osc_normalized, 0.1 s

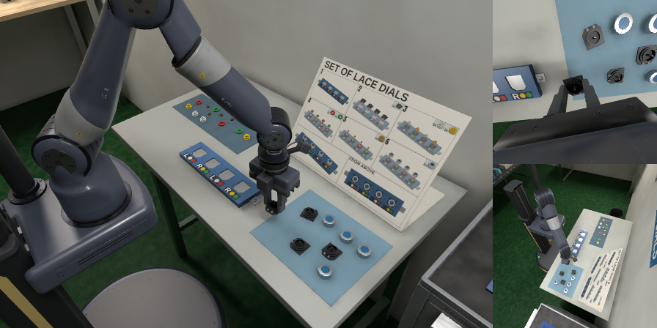R 392 -263 65, 0 0 -100, 16 -99 0, 31. Base. Camera -6 -703 710, 45 61 -65, 77 -63 -6

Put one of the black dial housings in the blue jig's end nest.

[0.002, 0.150, 0.010, -0.002, -0.001, -0.018, 0.50, 0.000, 0.000, 0.000]
